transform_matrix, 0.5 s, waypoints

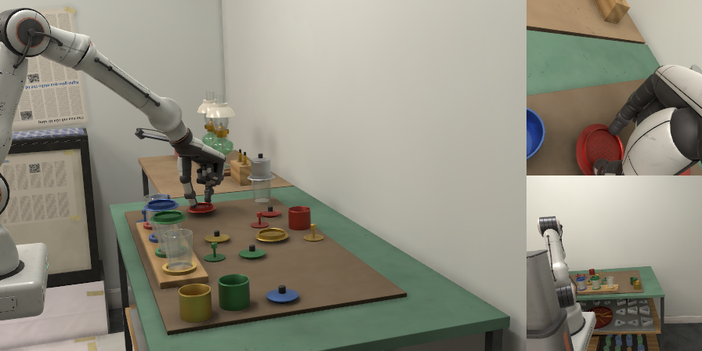R 611 310 833, 4 -3 -100, 77 64 1, 24, tips 21 35 177, 21 96 178, 9 64 89, -14 59 80, -31 59 72. Base. Camera 307 -1441 1270, 26 94 -21, 96 -28 -3
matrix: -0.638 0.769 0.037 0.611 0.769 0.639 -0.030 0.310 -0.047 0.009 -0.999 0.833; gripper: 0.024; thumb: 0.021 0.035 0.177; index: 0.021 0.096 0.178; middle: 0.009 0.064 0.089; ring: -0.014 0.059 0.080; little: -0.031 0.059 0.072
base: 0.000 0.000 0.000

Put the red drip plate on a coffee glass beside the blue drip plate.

matrix: -0.636 0.771 0.022 0.608 0.771 0.636 -0.030 0.306 -0.037 -0.002 -0.999 0.853; gripper: 0.009; thumb: 0.022 0.046 0.174; index: 0.023 0.085 0.176; ring: -0.015 0.061 0.079
base: 0.000 0.001 0.000
